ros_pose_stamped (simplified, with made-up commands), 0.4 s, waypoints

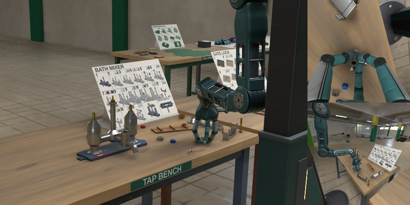R 330 -128 876, 0 0 -100, -55 83 0, 14, tips 0 -22 152, 4 3 151, -17 10 152. Base. Camera -799 1283 1465, 69 -68 -24, -70 -71 1
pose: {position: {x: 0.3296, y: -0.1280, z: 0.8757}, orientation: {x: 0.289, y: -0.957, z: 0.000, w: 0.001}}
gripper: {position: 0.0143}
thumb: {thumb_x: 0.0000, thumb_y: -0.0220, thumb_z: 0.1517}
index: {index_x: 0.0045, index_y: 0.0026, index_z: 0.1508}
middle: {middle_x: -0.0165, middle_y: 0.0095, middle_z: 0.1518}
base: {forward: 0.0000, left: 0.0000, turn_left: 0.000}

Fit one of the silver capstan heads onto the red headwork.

pose: {position: {x: 0.3305, y: -0.1253, z: 0.8876}, orientation: {x: 0.289, y: -0.957, z: -0.001, w: 0.001}}
gripper: {position: 0.0001}
thumb: {thumb_x: 0.0000, thumb_y: -0.0120, thumb_z: 0.1477}
index: {index_x: -0.0027, index_y: -0.0018, index_z: 0.1458}
middle: {middle_x: -0.0046, middle_y: 0.0016, middle_z: 0.1459}
base: {forward: -0.0001, left: 0.0000, turn_left: 0.000}
